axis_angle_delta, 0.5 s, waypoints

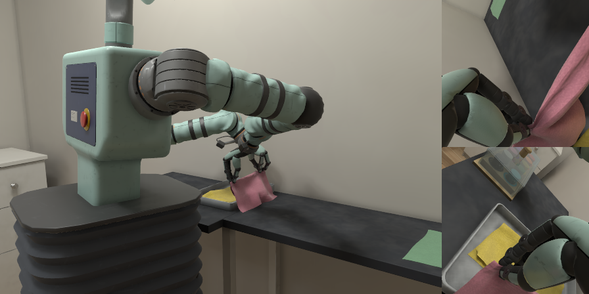R 408 92 91, 0 0 -100, -22 98 0, 0, tips 13 35 104, 19 43 105, 3 42 105. L 563 141 91, 30 8 -95, -34 94 -3, 0, tips 9 -32 103, 17 -38 104, 4 -42 103. Base. Camera -328 -924 429, 55 81 -18, 82 -57 -2

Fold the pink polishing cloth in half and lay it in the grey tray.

right position: -1.1 4.0 -2.2; rotation: 0.83 -0.35 -0.44 0.2; gripper: 0.1; thumb: 0.2 1.4 -0.6; index: -0.2 -1.1 -0.5; middle: 0.1 -0.4 -0.3
left position: -1.0 4.0 -2.1; rotation: -0.27 0.96 0.00 2.5; thumb: 0.5 -1.2 -0.4; index: -0.2 1.0 -0.4; middle: 0.0 0.2 -0.1
base: 0.0 0.0 0.0
